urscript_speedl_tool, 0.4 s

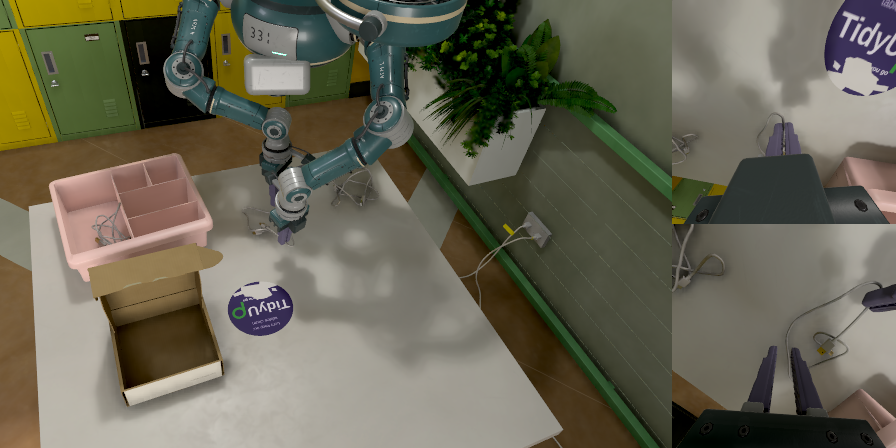R -54 949 974, 3 100 -1, -44 0 -90, 20. L -28 949 839, -8 97 23, -75 9 -66, 3. Camera 1762, 7 72 69, 99 -10 0

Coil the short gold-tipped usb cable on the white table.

speedl(in_tool([0.010, 0.003, 0.023, -0.01, -0.02, 0.09]), a=5) # right
rq_move(193) # right
speedl(in_tool([0.000, 0.000, 0.000, 0.00, 0.00, 0.00]), a=5) # left
rq_move(255) # left
